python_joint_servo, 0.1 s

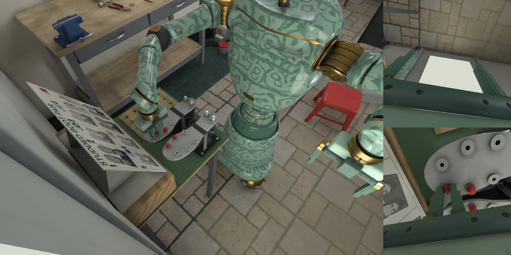R joints 95 16 -86 66 120 -110 -8, 602 -103 147, 1 0 -100, -100 -5 -1, 14. L joints 151 77 -122 111 153 -129 80, 405 412 307, 0 0 -100, 0 100 0, 110. Torso joints 269. Base. Camera 804 332 830, -38 -43 -82, -73 69 -2
right.servo_j([1.665, 0.287, -1.494, 1.149, 2.090, -1.923, -0.142])
right.gripper.move(0.014)
left.servo_j([2.639, 1.343, -2.126, 1.940, 2.666, -2.254, 1.388])
left.gripper.move(0.110)
torso.move(0.269)
base.move(0.000, 0.000, 0.000)

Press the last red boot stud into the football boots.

right.servo_j([1.668, 0.285, -1.495, 1.148, 2.097, -1.928, -0.139])
right.gripper.move(0.000)
left.servo_j([2.642, 1.341, -2.126, 1.938, 2.670, -2.257, 1.389])
